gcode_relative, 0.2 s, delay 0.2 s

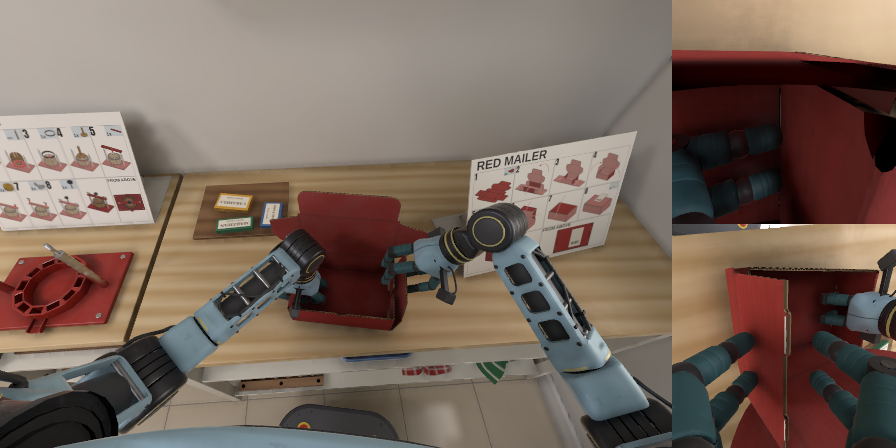R 404 -93 140, 0 52 -85, 0 85 52, 44, tips 18 -30 131, 19 30 131, -19 30 131, -19 -31 131. L 402 125 -9, 1 13 -99, 1 99 13, 6, tips 19 14 108, 19 -8 104, -19 -9 104, -19 14 108. Base. Head 6 54. Camera 122 6 689, 59 6 -81, 10 -99 0

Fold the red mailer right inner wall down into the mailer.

T1 G91 G1 X0.0 Y0.0 Z0.0 A0.0 B0.0 C0.0 S43.2
M100 (base) 0.0 -0.1 0.0
